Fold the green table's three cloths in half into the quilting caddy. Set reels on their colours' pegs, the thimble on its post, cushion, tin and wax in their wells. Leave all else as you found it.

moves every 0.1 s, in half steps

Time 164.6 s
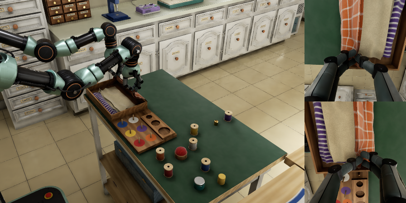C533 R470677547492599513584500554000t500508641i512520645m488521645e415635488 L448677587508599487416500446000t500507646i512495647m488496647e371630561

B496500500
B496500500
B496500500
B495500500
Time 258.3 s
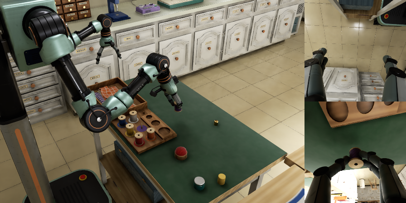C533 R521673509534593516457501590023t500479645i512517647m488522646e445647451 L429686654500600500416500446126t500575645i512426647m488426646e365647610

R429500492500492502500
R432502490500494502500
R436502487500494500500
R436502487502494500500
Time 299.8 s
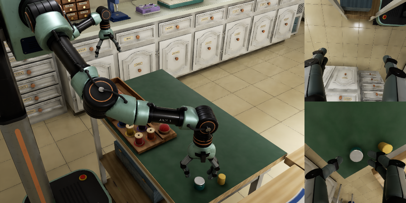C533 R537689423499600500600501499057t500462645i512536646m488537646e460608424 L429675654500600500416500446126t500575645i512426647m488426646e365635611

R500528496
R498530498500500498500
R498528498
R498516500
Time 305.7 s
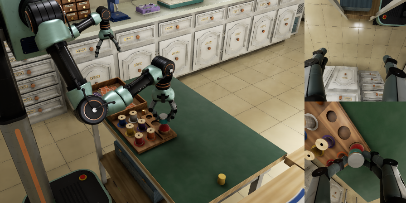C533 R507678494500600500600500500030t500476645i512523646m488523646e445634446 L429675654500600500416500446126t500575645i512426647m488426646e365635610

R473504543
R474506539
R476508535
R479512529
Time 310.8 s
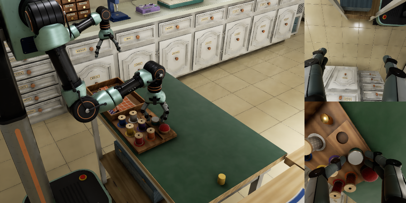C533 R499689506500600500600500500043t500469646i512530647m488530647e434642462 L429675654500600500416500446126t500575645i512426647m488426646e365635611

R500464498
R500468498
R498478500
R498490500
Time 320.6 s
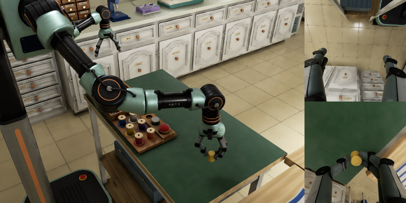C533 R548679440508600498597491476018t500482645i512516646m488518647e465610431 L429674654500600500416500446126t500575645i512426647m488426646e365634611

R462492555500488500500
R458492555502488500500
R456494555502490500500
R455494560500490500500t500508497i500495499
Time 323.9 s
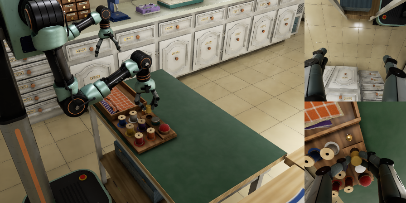C533 R491682518509600503595491530017t500482646i512516646m488518647e422644474 L429674654500600500416500446126t500575645i512426647m488426646e365634610

R500500496
hold
hold
hold
R500502500
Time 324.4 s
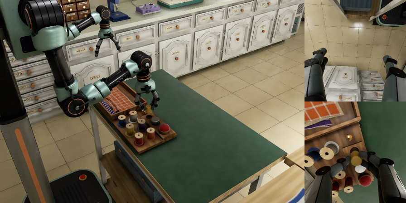C533 R491683518509600503595491530017t500482646i512516646m488518647e422644474 L429674654500600500416500446126t500575645i512426647m488426646e365634611

R500504500
R498506498
R498508498
R498508498
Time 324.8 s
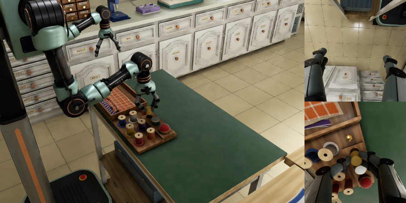C533 R491684518509600503595491530017t500482646i512516646m488518647e421644474 L429674654500600500416500446126t500575645i512426647m488426646e365634611

R500508498
R500510498
R498510498
R498510498
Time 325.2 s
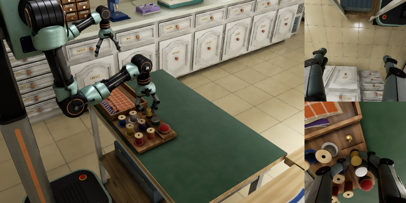C533 R491687518509600503595491530017t500482646i512516646m488518647e421644474 L429674654500600500416500446126t500575645i512426647m488426646e365634611

R498510498
R498510498
R500510498
R500508500
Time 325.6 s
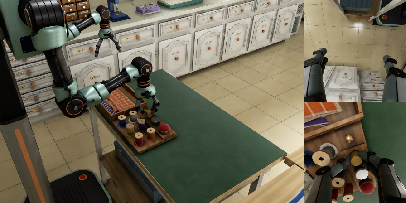C533 R491690518509600503595491530017t500482646i512516646m488518647e421644473 L429674654500600500416500446126t500575645i512426647m488426646e365634610

R498508498
R498508498
R500506498
R500502500
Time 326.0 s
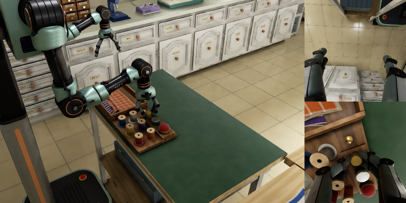C533 R491691518509600503595491530017t500482646i512516646m488518647e420644473 L429674654500600500416500446126t500575645i512426647m488426646e365634610

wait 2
Rt500508497i500495498
Rt500504499i500497499m500497499
Rt500499500i500501500m500501500
Rt500498500i500502500m500502500
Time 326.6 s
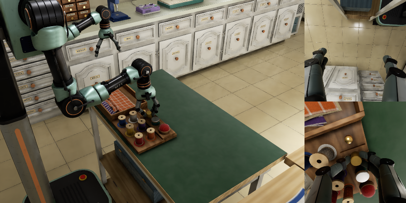C533 R491691518509600503595491530019t500481646i512517646m488519647e420644474 L429674654500600500416500446126t500575645i512426647m488426646e365634611

Rt500497500i500503500m500503500
Rt500497500i500504500m500504500
Rt500494500i500506500m500506500
Rm500504500
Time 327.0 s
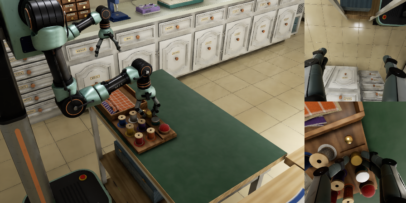C533 R491691518509600503595491530029t500476646i512522646m488523647e420644474 L429674654500600500416500446126t500575645i512426647m488426646e365634610

Rm500502500
Ri500502500
hold
R500492498
R498480498
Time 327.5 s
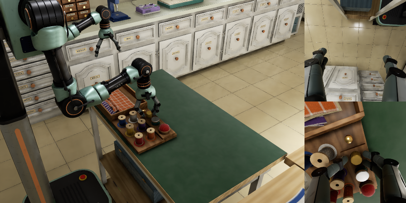C533 R491690518509600503595491530033t500474646i512524646m488524647e420644474 L429674654500600500416500446126t500575645i512426647m488426646e365634611

R498470498
R500464498
R500464498
R498468498
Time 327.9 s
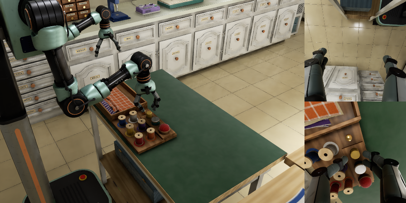C533 R491683518509600503595491530033t500474646i512525646m488524647e422644474 L429674654500600500416500446126t500575645i512426647m488426646e365634611

R498478498
hold
hold
R502496498
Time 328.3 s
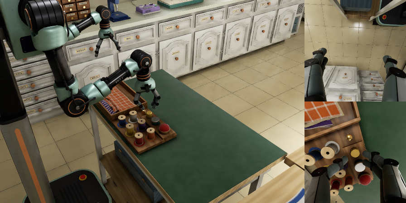C533 R491681518509600503595491530033t500474646i512525646m488524647e422644474 L429674654500600500416500446126t500575645i512426647m488426646e365634611

R507486493500500498500t500491500i500509500m500509500
R515474488500500496500t500483500i500517500m500517500
R522466485500498496500t500476500i500524500m500524500
R526464481500498496500t500474500i500527500m500527500
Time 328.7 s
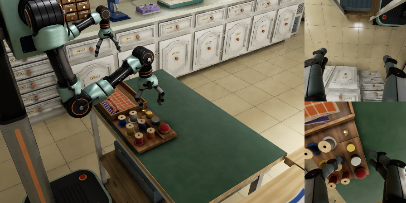C533 R495676516511599502595489531071t500455646i512543647m488543647e426644472 L429674654500600500416500446126t500575645i512426647m488426646e365634611

R530464478499500494500t500472499i500524500m500528499
R531464474499500492500t500476499i500526499m500526499
R534468468499500494500t500485500
R538470465499500494500
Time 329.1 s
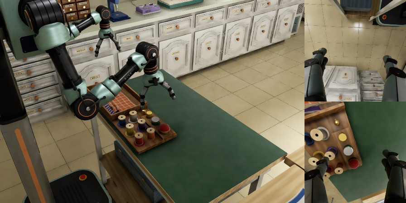C533 R503668510516599502594484531126t500428646i512572646m488573646e434642465 L429674654500600500416500446126t500575645i512426647m488426646e365634611

R544472461499500492500t500496500
R545476456501500492500m500501500
R547476452501500492500
R549476450499500492500
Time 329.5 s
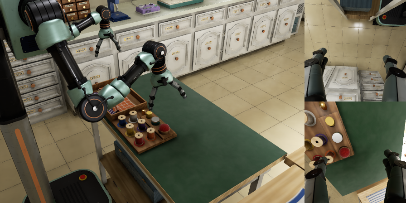C533 R514663500522598501593479531126t500424646i512574646m488574646e444635451 L429674654500600500416500446126t500575645i512426647m488426646e365634611

R548478448499500492500
R548480448499500492500
R546480448
R544480449
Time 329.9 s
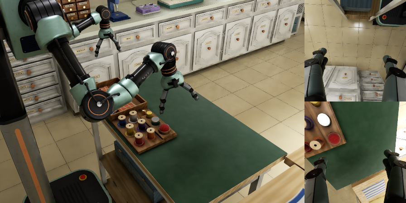C533 R525659489526597501592475531126t500424646i512574646m488574646e452625438 L429674654500600500416500446126t500575645i512426647m488426646e365634611

R542480449
R539482453
R537482453
R533482456
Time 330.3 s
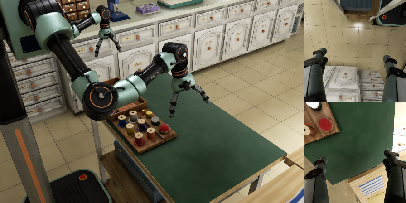C533 R533656479526597501592475531126t500424646i512574646m488574646e458615429 L429674654500600500416500446126t500575645i512426647m488426646e365634611

R532484460
R528486463
R522488467
R519490474
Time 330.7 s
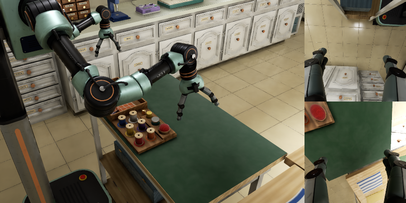C533 R540653471526597501592475531126t500424646i512574646m488574646e460608424 L429674654500600500416500446126t500575645i512426647m488426646e365634611

R510492485
hold
hold
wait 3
R496498500
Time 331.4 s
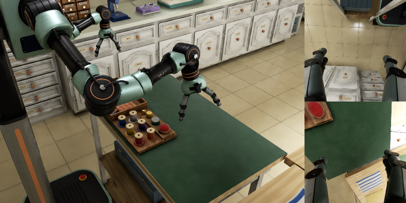C533 R541653470526597501592475531126t500424646i512574646m488574646e461606424 L429674654500600500416500446126t500575645i512426647m488426646e365634611

R494498501
hold
hold
R498498500
hold
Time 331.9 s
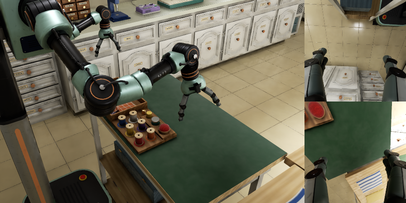C533 R541653470526597501592475531126t500424646i512574646m488574646e461606424 L429674654500600500416500446126t500575645i512426647m488426646e365634611

hold
hold
hold
hold
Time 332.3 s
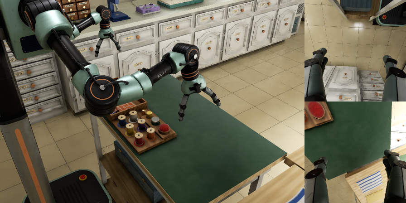C533 R541653470526597501592475531126t500424646i512574646m488574646e461607424 L429674654500600500416500446126t500575645i512426647m488426646e365634611

hold
hold
hold
hold
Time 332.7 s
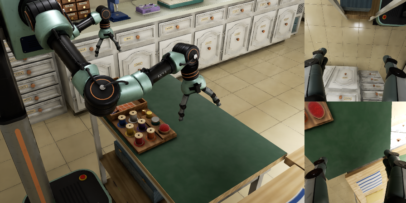C533 R541653470526597501592475531126t500424646i512574646m488574646e461607424 L429674654500600500416500446126t500575645i512426647m488426646e365634611

done
